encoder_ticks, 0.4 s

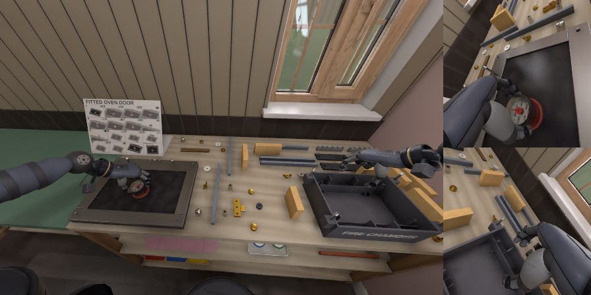R joints 54 81 -50 101 97 -60 -20, 508 -401 185, 0 0 -100, 82 57 0, 63, tips 15 8 124, 23 86 126, 6 86 125, -10 40 66, -21 39 60. L joints 69 89 -92 103 116 -42 -56, 432 410 60, 0 1 -100, -62 78 1, 52, tips 16 -11 124, 24 -78 125, 7 -78 125, -10 -43 56, -22 -42 51. Torso joints 662. Base. Head 8 42. Camera 132 11 600, 73 11 -67, 14 -99 0
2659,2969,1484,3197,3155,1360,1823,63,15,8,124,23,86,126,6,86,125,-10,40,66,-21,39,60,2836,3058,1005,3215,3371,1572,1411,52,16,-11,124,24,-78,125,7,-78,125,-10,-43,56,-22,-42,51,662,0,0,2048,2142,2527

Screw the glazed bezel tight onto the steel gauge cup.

2662,2968,1482,3196,3155,1360,1824,63,15,7,124,23,86,126,6,86,125,-10,40,66,-21,39,60,2922,2912,955,3018,3492,1213,914,38,14,-32,121,23,-67,123,6,-67,122,-10,-43,56,-21,-42,51,662,0,0,2048,2141,2527
